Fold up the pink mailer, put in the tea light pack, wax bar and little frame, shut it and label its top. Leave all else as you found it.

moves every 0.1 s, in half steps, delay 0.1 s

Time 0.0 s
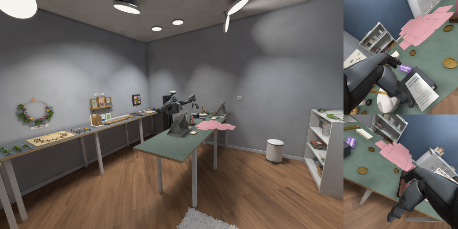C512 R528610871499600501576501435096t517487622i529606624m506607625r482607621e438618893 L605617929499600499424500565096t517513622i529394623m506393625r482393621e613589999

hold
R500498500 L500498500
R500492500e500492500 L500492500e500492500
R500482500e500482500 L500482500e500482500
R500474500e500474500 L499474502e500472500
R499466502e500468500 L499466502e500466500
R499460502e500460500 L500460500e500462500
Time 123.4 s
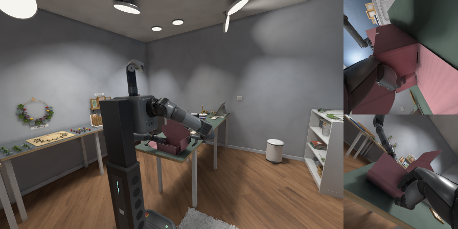C512 R536642568463587533427451548025t517526623i525567625m506567625r486568621e551576467 L472652613556542572421500561000t519461623i524447624m506449625r486457557e357599555

R460488532523502483500
R460492528523502479500e505490491
R460496528521504472500
R466502524515506465500
R474506518507510462500i500502500
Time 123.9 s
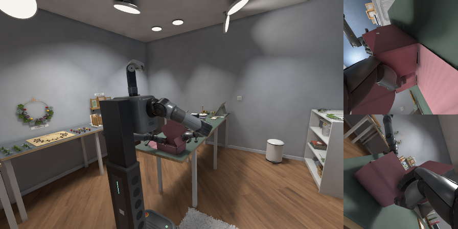C512 R524638577482584551419459541025t517526623i525566624m506567625r486568621e551576462 L472652613556542572421500561000t519461623i524447624m506449625r486457557e357599555

R486512514504512461500
R489514507501512473500
R490510505500510483500i500503501
R485510505501504485500i500506502e497516525
R485512505497504490500e476560508
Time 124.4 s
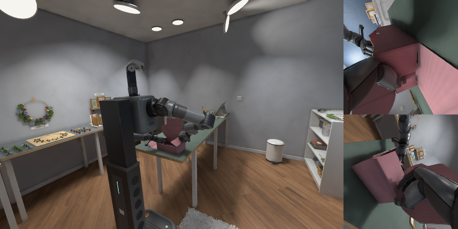C512 R519639579512584554414482548023t517526623i525563623m506568625r486568621e556564463 L472653613555542572421501561000t519461623i524447624m506449625r486457557e357599555

R492516505497506486500i501508502e456596492
R499522504497510484500i501507502e443608492
R497534503494514481500i501507502e435610502
R496546505492514480500e433604514
R500554504492510486500
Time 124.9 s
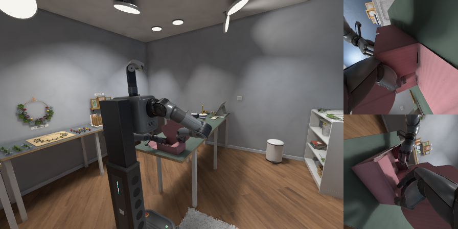C512 R516642581527582550417494555027t517526623i526570626m506568625r486568621e549578459 L472653613555542572421501561000t519461623i524447624m506449625r486457557e357599555

R506556500494506493500i500501500
R507558498i500498499
R507558498t501502500i500497499
R507556498i500497499
R507550498i500497499
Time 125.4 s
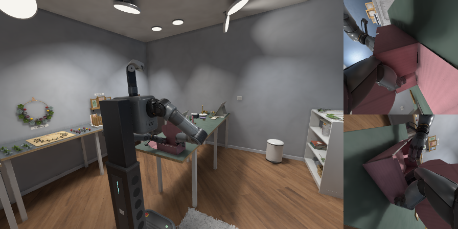C512 R516654581532582547419499558028t517525623i526571625m506568625r486568621e542588460 L472652613555542572421501561000t519461623i524447624m506449625r486457557e357599555

R507534498i500496499
Rt500504499m500498499r500495500
Rt501510498i499493499m500497499
Rt501515496i499490498m500495498
Rt502516496i499490498r500498500
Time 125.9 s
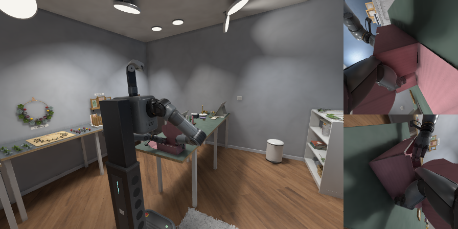C512 R516658581532582547419499558025t516527623i526570625m506567624r486564621e541589461 L472653613555542572421501561000t519461623i524447624m506449625r486457557e357599555

Rt503523492i499486496m500493498
Rt505534485i498479493m500490496
hold
Rt506532486i498480493m500490496r500499500
Rm500489496r500498500
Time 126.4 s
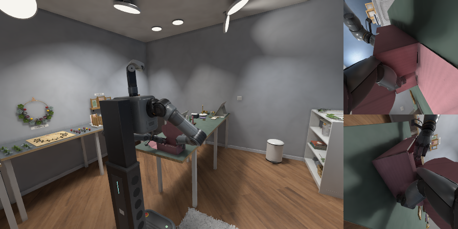C512 R517659580533582546419500559012t514535621i525564624m506563623r486563621e541589461 L473653613555542572421500561000t519461623i524447624m506449625r486457557e357599555

Rt508529487i498481493
Rr500498500
hold
hold
Rt508530486r500494498
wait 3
Rt509530485i499483493r500497499
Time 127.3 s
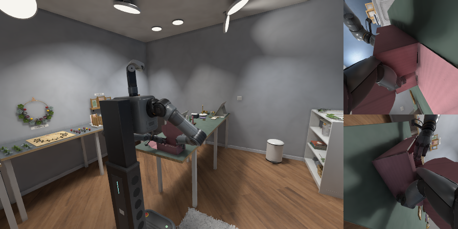C512 R517659580533582546419500558010t515535621i525562624m506561623r486560621e541589461 L472653613555542572421500561000t519461623i524447624m506449625r486457557e357599555

hold
hold
R497502503
R499500502
R500498500
R502496501
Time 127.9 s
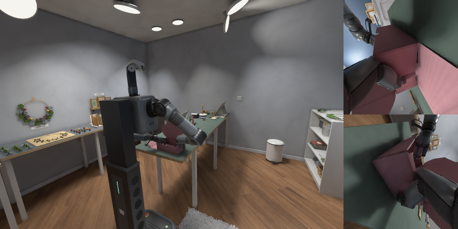C512 R517659580533582546419500558010t515536621i525562624m506561623r486560621e541589461 L472653613555542572421500561000t519461623i524447624m506449625r486457557e356599555

Rt509529486r500496498
hold
hold
R499506504504500500500t509529487r500494498
R497508503505500498500
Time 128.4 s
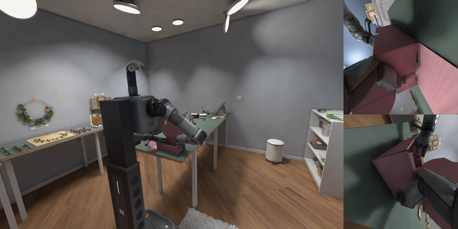C512 R517658580533582546419500558009t516536621i525562624m506561623r486560621e542588461 L472653613556542572421500561000t519461623i524447624m506449625r486457557e356598556

R495510502505500498500
R494508504507500498500
Ri499484494r500497498
hold
hold
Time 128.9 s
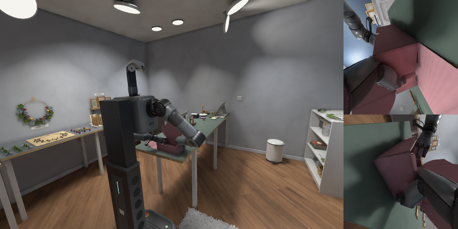C512 R517659580535579549419500558009t517535622i525561623m506560623r486559620e539591459 L472653613556542572421500561000t519461623i524447624m506449625r486457557e357599556

R497512503506498496500
R495516502511498493500
R496520500514500492500i499486494m500493497r500497499
R494524498514500490500t507531485
R495528496515498488500t503531485i499487494m500496498
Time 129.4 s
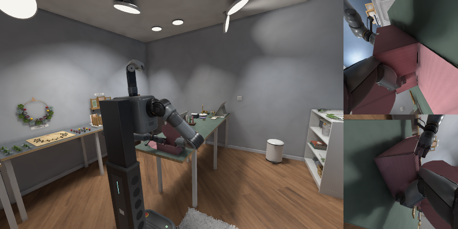C512 R517658581538575554419500559007t519534622i525558622m506558622r486557619e536593458 L472653613555543572421500561000t519461623i524447624m506449625r486457557e357598556

R495534496517498487500
R494538493522496487500
R496540492523496485500r500499500
R505502504497500501500 L504504501500500500500
hold
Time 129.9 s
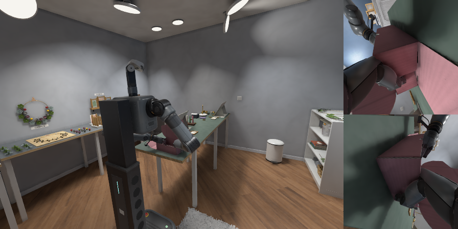C512 R516659581543572555420502560004t517534622i524554621m506556621r487556619e530598455 L472653612555543571421500561000t519460623i524446625m506449625r486457557e356599555

Rt505533484i499485494m500492498r500498500
R503506497
R504502495i499483493r500496499 L507502492
Rt504529486i499486494m500493497
Rt503522491i499490496m500495498r500497499
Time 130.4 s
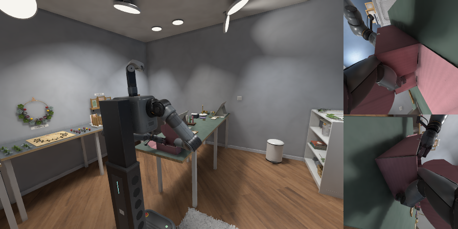C512 R516658581542573555420501560004t516536622i524556622m506557622r486557620e532596456 L471652613555544572420500561000t519460623i524446625m506449625r486457557e356599555

R507508498503500497500t501511496i500495498m500498499r500499500
R506510496507498494500t500501500i500501500m500500501r500501500
R505514493507498492500t500499500m500501500r500501500
R505518491505498491500i500501500m500502500r500502500
R505522491506496489500t500499499i500502500m500502499r500503500
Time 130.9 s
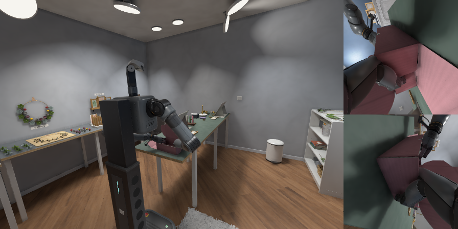C512 R517658581544570556420502560008t517534623i525558623m506558623r486558620e530597455 L472653613555543572421500561000t519460623i524446625m506449625r486457557e356599555

R506526489509496488500t500498499i500503500m500503500r500504500
R506530485509496488500t500493500i501508501m500506501r499507500
R506532483509496486500t500492501m500506502
R507534481510496489500t500495501i500504501
R509534482510496491500t500498501i500502501m500503501r500502501
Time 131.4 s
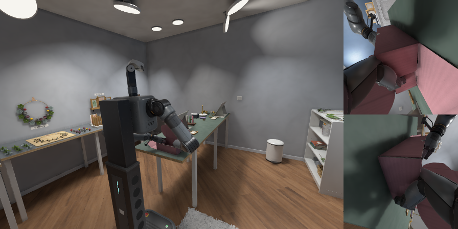C512 R516657582547566559419506558022t517527623i525566623m506565624r486566620e529598454 L472653613555544571421500561000t519460623i524446625m506449625r486457557e356599555

R506502500500500500500 L505502498500500500500
hold
Rm500501500
hold
L507500494
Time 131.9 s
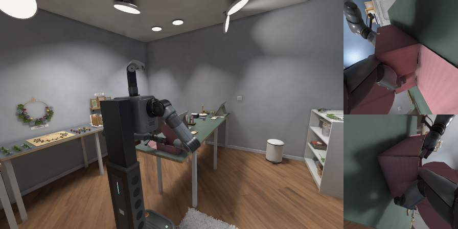C512 R517657582546568557419506559025t517526623i525567624m506567624r486567621e530598455 L471653614554545571420500560000t519460623i524446625m506449625r486457557e356599555

hold
hold
R500514496497498509500t500505500i500496500m500495500r501494500 L506502496
R498520493493496519500 L507502494
R502518494494498515500i500496500m500495500r501494500
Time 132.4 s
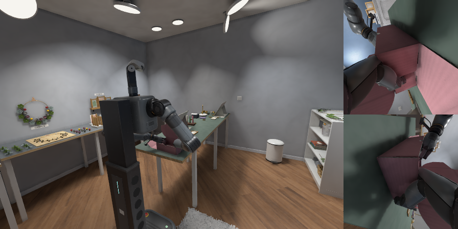C512 R516658581543570557419502558020t517528623i525565624m506565625r486564621e530597455 L471653614554545571420500560000t519460623i524446625m506448625r486457557e356598555

Rt500504500i500496500m500495500r501494500
Rt500504500i500496500m500495500r501494500
Rt500499500i500496500m500495500r501494499
Ri500496500m500495500r501494499
Ri500496500m500495500r500499500 L506502496499500502500t501481492i499511495m500510494
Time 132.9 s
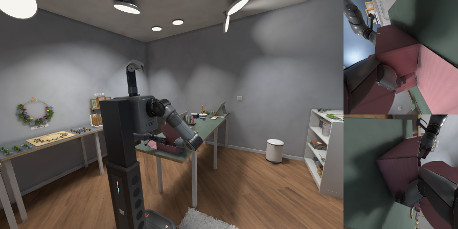C512 R516658581539573556419500558011t517531624i525559625m506557625r487556621e534595456 L471653614554545571420500560000t519460623i524446625m506448625r486457557e356599555

Ri500495500m500495500 L506498496493500506500t500495499i500503499m500502499
Ri500495500m500500499 L508494495488502510500t500501500i500499500m500499500
Rt500502500m500498499r500499499 L508492495485502512500t500501500i500498500m500499500
Rt501514496i500494497m500495498r500497499 L503488491483500513500t500501500i500498500m500498500
Rt503526491i499488494m500492497r500496498 L487472478483500513500t500501500i500498500m500498500
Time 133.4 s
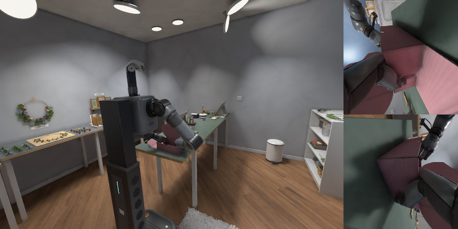C512 R516659581539573556418499558007t517530624i524554625m506554624r487554621e534594456 L471651614550556566420499560001t519463623i524444625m506446626r486457557e356597558

Rt504531486i499484491m500490495 L470456466483500511500t500507500i501494500m500491499r500501502
Rt504530487i499485492r500496499 L463452461485500512500t499513500i501489500m500486499r500501505
Rt504530487i499484492m500489495r500497499 L466452460485500512500t499517500i501485500m500483499r500501505e436424519
L468452460483502513500t499518500i502483500m500482500r500501505e437418522
Rr500496498 L473460464485502512500i501487500m500487500r500501505e443420522
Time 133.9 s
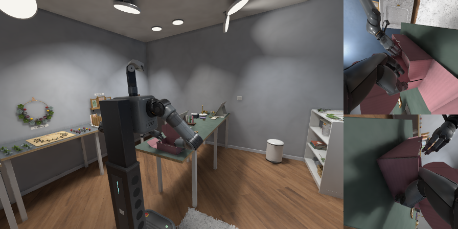C512 R516659581539573555418500558004t517533623i524553624m506553625r487553621e534594456 L461639606542570557420500560030t518477624i526431625m506430624r487458562e347589560

Ri499484493 L487480478t499507500i501492500r500501504e457436518
L499498491497500503500r500501503
hold
hold
hold
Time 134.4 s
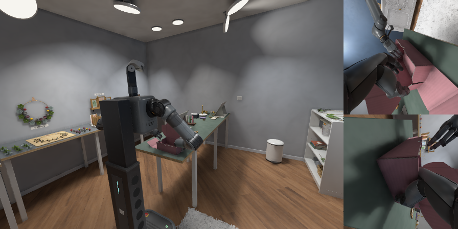C512 R516659581539573555418500558004t517533623i524553624m506553625r487553620e534594456 L457635603539575553420500560051t517487624i527420625m506420625r487460567e343583562

L507506494
Lt500501500i500498500
Lt500507501i501490501m500494501r500501508
Lt500517500i502481500m500485501r500495531
Lt500522498i502481499m500478500r498464552
Lt500519498i502484498m500480499r495436544
Lr495440521
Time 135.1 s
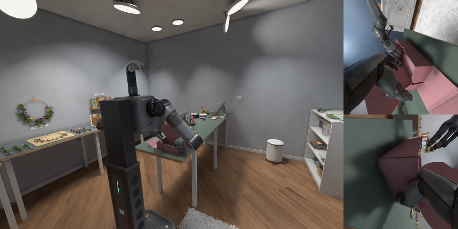C512 R516659581539573555418500558004t517533623i524553624m506553625r487553620e534594456 L458635602539575553420500560088t517506623i528400625m506402626r486443612e343584561

Lr497471502
Lr499488498
Lt500499500i500504501m500501500r500498499
Rm500489494 L497506508490502505500t500494502i499511501m500507500r500504499
L482506525475504510500t500489502i499514501m500512500r501511500
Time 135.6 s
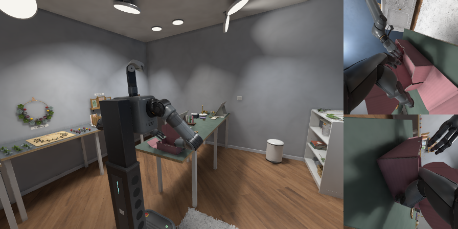C512 R516659581539573556418500558004t517533623i524553624m506553625r487553620e534594456 L457635602539576552420500560096t517512622i529397624m506394625r482396621e343584561

L472504543467504514500t500484501i499512500m500512500r501511500e483386581
L469502548465502515500t500487500i499510500m500512500r501512500e496406564
L469500548465502515500t500491500i500505500m500510500r501509500
L468498546467502515500t500496500i500504500m500505500r500504500
R503508497 L469498544465502515500t500497500i500501500m500499500r500503500
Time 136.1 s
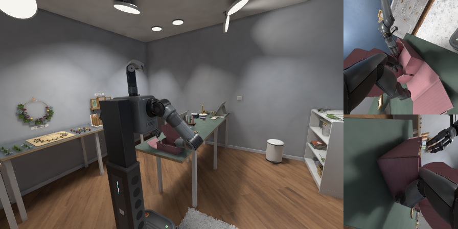C512 R516659581539573555418500558004t517533623i524553624m506553625r487553620e534594456 L448635615529592527420508560065t517494624i527413625m506412625r484413621e344566578

L470502542463502514500t500489500i500505500m500501500
L472506543463502514500t500498500i500501500m500502500
L469512544465502515500t500493500i500505500m500504500
L472524541467502515500t500504500i500499500m500502500
L477538534469502514500i500498500
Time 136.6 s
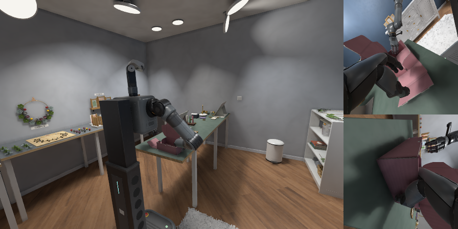C512 R516659581539573555418500558004t517533623i524553624m506553625r487553620e534594456 L438636627518598496420517558054t517487624i527418625m506415625r484415621e352567586

L486554520479502510500
Ri499485493m500488493 L498566506
L504574495e530528500
L507572494501500503500
L519550488
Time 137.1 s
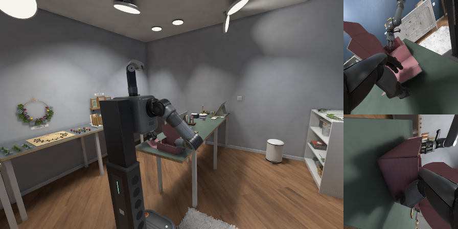C512 R516659581539573555418500558004t517533623i524553624m506553624r487553620e534594456 L436652630513598483420520557060t517491624i527415625m506415625r484415621e364575589

L535520474
L543498469
L543494469
L543484471501500498500
L539468474497500497500
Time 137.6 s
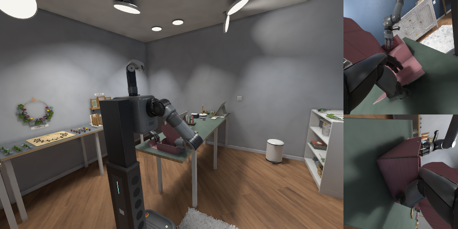C512 R516659581539573555419500558004t516533623i524553624m506553624r487553620e534594456 L445655624513598483420520557061t517492624i527415625m506415625r484415621e367579588

L534452478496498494500
L531444479495500492500e480482503
L532444478495500492500
L536448477493500491500t500498500
L542454473491500488500t500497499
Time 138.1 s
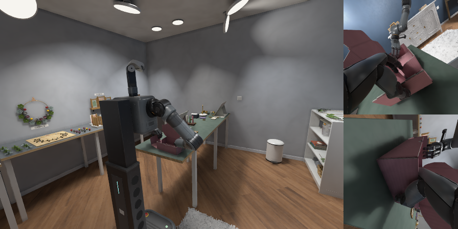C512 R516659581539573555418500558003t517533623i524553624m506552624r487552620e534594456 L453641617519596480421528555062t517494624i527415625m506415625r484415621e365576589

L547460470490500488500
Rt505531487i499486494 L550468467490500488500t500496500
L554476464491500488500t500495500
L556486463491500488500
L557494461491500488500t499496500
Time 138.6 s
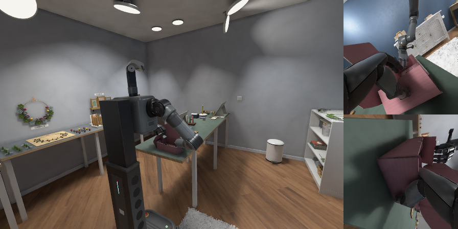C512 R516659581539573556418500558004t517533623i524553624m506552624r487552620e534594456 L466631609530591472425541552060t517492623i527415625m506415625r484415621e367578589

L542500473
L520504486
hold
R503508499502498501500
Lt500500501
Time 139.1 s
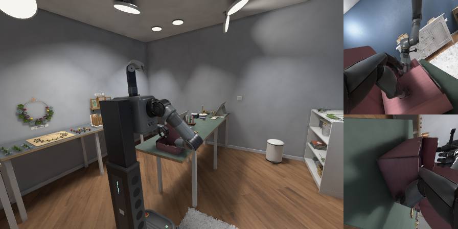C512 R516659581540573555419500558004t517533623i524553624m506552624r487552620e534595456 L472630604534589469427545551058t516490623i527415625m506415625r484415621e370581588

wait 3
Lt500501500
L504506501
hold
Lt500501499
hold
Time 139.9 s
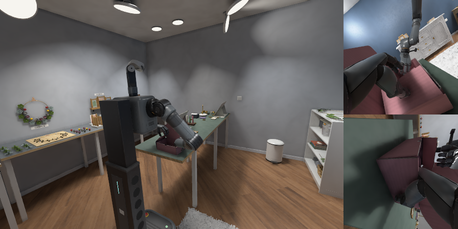C512 R516659581540573555419500558004t517533623i524552624m506552624r487553620e534594456 L472630604534589469427545551060t517491624i527415625m506415625r484415621e370581588

hold
L478494526504502506500t500496500i500504500m500504500r500504500e475476504
L451482552508502514500t500490500i499509500m500510500r501509500e468458512
L438476565509502516500t500487500i499512500m500512500r501512500e466456511
L437480562510502514500t500501500i499512500m500512500r501512500e469462508
L437480562509502512500t500498500i500502500m500501500r501506500
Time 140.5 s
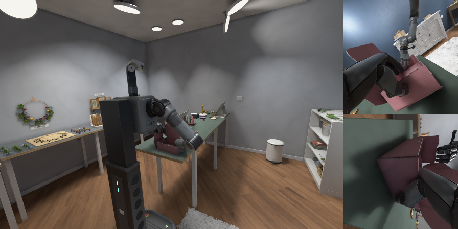C512 R516659581539573556418500558004t517533623i524553624m506552624r487552620e534594456 L461626615526593474424536554041t517482623i526425625m506426625r485425621e367575591

L436482559507502511500t501487498i500506499m500503499r500505500
L434488559505500510500t502473495i499511497m500505498
L436496558505500508500t500501500i500502500m500503500
L447528551502500505500t499505502i500500501m500503501
L464560540496500499500t499503502i500498501m500500501
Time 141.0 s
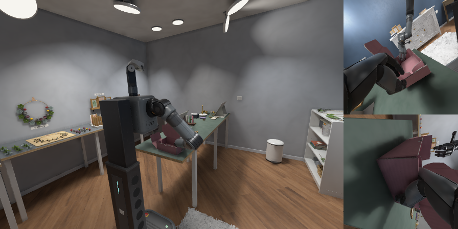C512 R516659581539573556418500558004t517533623i524553624m506552624r487553620e534594456 L443623632519596480422527557023t518472622i525434624m506431624r486432621e363568592

L484582526494500493500t501483496i499508498m500503498
L501584513493500491500t500498500i500501500m500501500
L524562492490500488500t500504501i500498501
L546532474489500483500t499509502m500499501e540522502
L555508465495500483500e517514500
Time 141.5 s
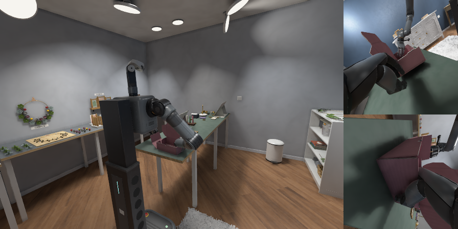C512 R516659581539573556418500558004t517533623i524553624m506552624r487553620e534594456 L443640636528592471425539554022t517472623i525434625m506433625r486432621e373576592

Ri499487494m500487492 L555494465502500484500
L552486464509500482500
L547482464515500482500
L545482465521500484500
L542486466526500486500
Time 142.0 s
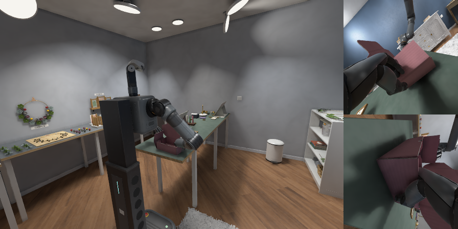C512 R516659581539573556418500557003t517533623i524553624m506552624r487552620e535594456 L457637627543587477433548557025t517474623i525433625m506433624r486432621e371580589

L542490466534498489500
L540494466539494493500
L535498468542490501500e446482480
L531504469545484510500e448474485
L528514470543480516500i500498500e455474488
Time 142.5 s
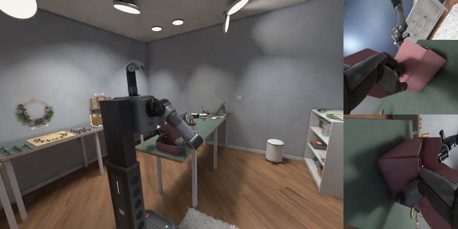C512 R516659581539573556418500557004t517533623i524553624m506552624r487552620e535594456 L466635619548587510432529567024t517474623i525434625m506433624r486432621e362580585

L527520472539480516500e467476492
L523530477530482517500e480492491
L518542481520484516500i501494501e489512483
L511552487509490510500i501493502
L505558491502496505500i501491502
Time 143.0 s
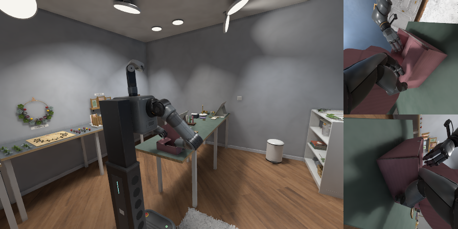C512 R516659581540573555418500558004t517532623i524552624m506552624r487553620e534594456 L471641615532585542419501559023t517474623i525436623m506433624r486432621e359579583

L501558498
L498556499
L499554497
L499550497i500502500
L501532498i500503500
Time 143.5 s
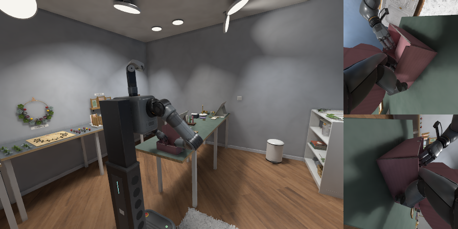C512 R516659581540573555418500558004t517533623i524552624m506552624r487553620e534594456 L471653615531585543419500558028t517475623i526428625m506432624r486432621e362585580

L501514496501500503500i500504500
L501508498i500505500
Lm500501500
Ri499488494 Li499505499
Lt500496500i500504499m500499500r500505500
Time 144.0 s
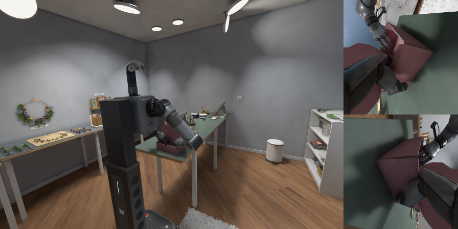C512 R516659581540573555418500558004t517533623i524552624m506552624r487553620e534594456 L471655615530585543419500558027t517474623i526429626m506432625r486432621e363587579

Li500503499m500499500
Lt500496500r501506500
Lt500496500i500502499r501506500
Lr500503500
Lt500498499i500503499m500501499r500499499
Lt502483494i499512497m500505498
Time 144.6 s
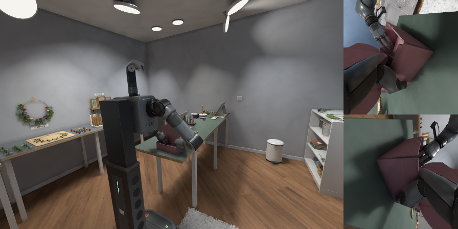C512 R516659581539573555418500558004t517533623i524553624m506552624r487553620e534594456 L471656615530585543419500558023t517470624i526429625m506431625r486438622e363587579

Rt505531486i499489495 Lt504470487i498520495m500509497
Lt505465484i498523493m500511497r500505498
Lt505469485r501507498
Lt506471486i498520493m500510497
Lr501507498
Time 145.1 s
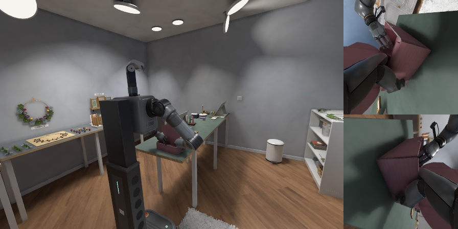C512 R516659581539573555418500558004t517533623i524553624m506552624r487553620e534594456 L470656615530585543418499558011t515462621i525435624m506436623r486438620e362587579

hold
hold
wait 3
L507506492504502495500
L506512489510502491500
L506514489512502490500
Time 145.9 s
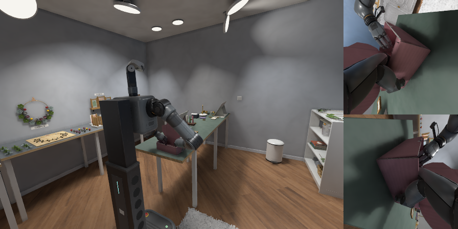C512 R516659581539573555418500558004t517533623i524553624m506552624r487553620e534594456 L470656615531584544419499558010t515462621i525436624m506437624r486439621e362587579

L506516489512502490500
L507518488510502491500
L507520488510500491500t509473487m500508496r500507498
L507522488512500491500
L507524488514502490500t507472486m500506497r500503499
